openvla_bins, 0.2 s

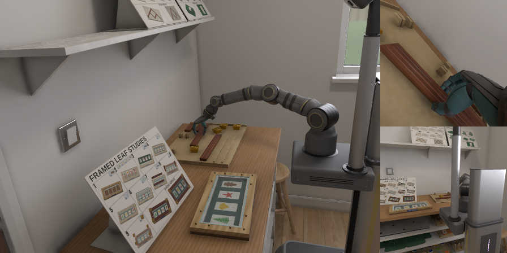R 57 40 1766, 7 93 36, -96 -3 28, 28, tips 13 19 104, 17 60 105, 3 60 105. Base. Camera 702, -7 -93 -36

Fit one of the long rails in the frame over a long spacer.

127 118 124 128 128 128 42 128 128 128 128 128 128 128 128 128 128 128 128
